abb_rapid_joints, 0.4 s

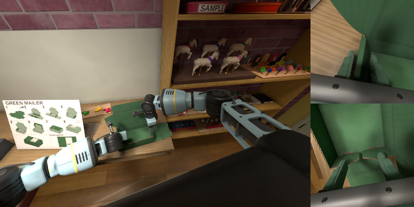R joints 89 23 -98 80 79 -74 -31, 508 -114 72, 2 1 -100, 100 0 2, 63. L joints 71 24 -93 93 15 -70 85, 539 88 38, 69 2 -73, -1 -100 -4, 32. Torso joints 498. Base. Camera 118 -25 630, 71 -23 -66, -30 -95 0
T_ROB_R: MoveAbsJ [89.2,23.1,-98.1,80.3,79.4,-74.2,-30.5], vmax, fine, tool0;
T_ROB_R: g_MoveTo 62.9;
T_ROB_L: MoveAbsJ [70.9,24.1,-92.9,93.4,15.1,-70.4,85.5], vmax, fine, tool0;
T_ROB_L: g_MoveTo 32.0;
Set_torso [497.7];
Set_base [0.0,0.0,0.0];

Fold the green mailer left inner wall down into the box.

T_ROB_R: MoveAbsJ [88.5,22.8,-98.6,79.4,79.2,-73.7,-31.2], vmax, fine, tool0;
T_ROB_R: g_MoveTo 63.7;
T_ROB_L: MoveAbsJ [73.3,20.2,-97.5,92.3,15.0,-80.9,81.7], vmax, fine, tool0;
T_ROB_L: g_MoveTo 31.8;
Set_torso [496.2];
Set_base [0.0,0.1,0.0];
